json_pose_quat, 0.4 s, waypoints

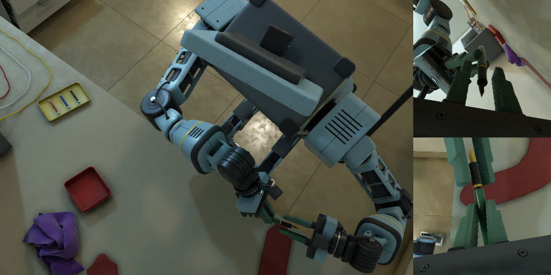R 389 269 126, -12 64 -76, 92 37 16, 12. L 371 316 126, 39 -90 -17, 71 42 -57, 28. Base. Camera 760 298 1142, -36 -27 -89, -72 68 8
{"right": {"position": [0.389, 0.269, 0.126], "rotation": [0.236, -0.504, -0.792, -0.252], "gripper": 0.012}, "left": {"position": [0.371, 0.316, 0.126], "rotation": [0.404, 0.206, 0.738, -0.499], "gripper": 0.028}, "base": [0.000, 0.000, 0.000]}

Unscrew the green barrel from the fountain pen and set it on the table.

{"right": {"gripper": 0.000}, "left": {"position": [0.370, 0.316, 0.126], "rotation": [0.581, 0.503, 0.576, -0.278]}}
